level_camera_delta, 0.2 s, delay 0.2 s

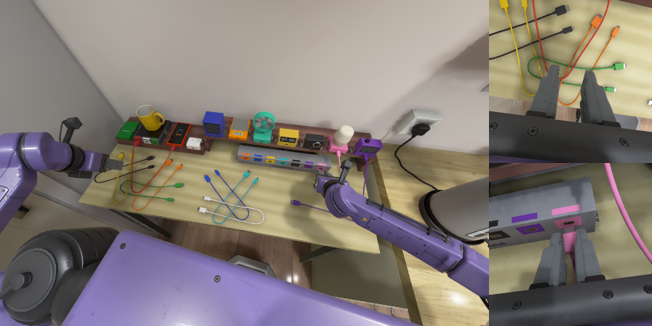R 300 620 346, 13 63 76, 99 0 -16, 16. L -407 482 305, 7 90 43, 99 0 -16, 28. Base. Head 16 57. Camera 679, 0 84 54, 100 0 0

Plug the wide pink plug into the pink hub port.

R502500513501500500492 L500500500 B500500500
